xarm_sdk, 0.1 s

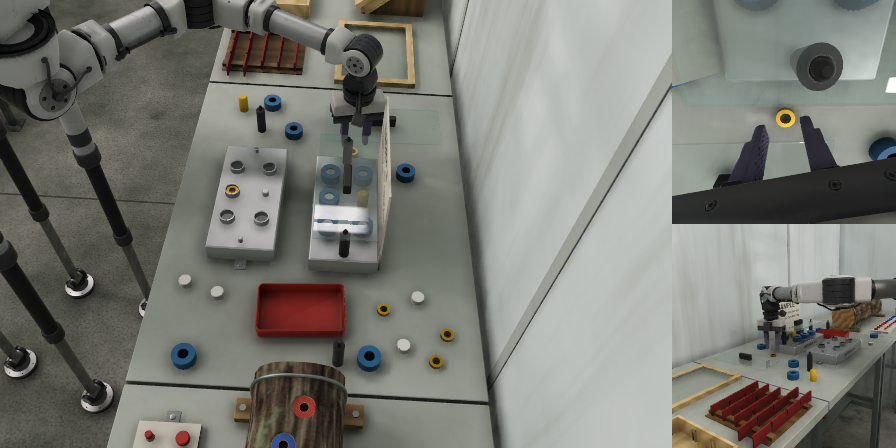R 734 326 44, 0 0 -100, -87 -50 0, 36. Base. Camera 984 -621 968, -18 60 -78, 94 33 4
arm.set_servo_cartesian([733.6, 325.8, 44.0, 179.7, 0.1, -60.1])
arm.set_gripper_position(277)
base.move(0.0, 0.0, 0.0)

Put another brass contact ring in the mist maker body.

arm.set_servo_cartesian([732.7, 324.7, 36.0, 179.8, 0.1, -60.3])
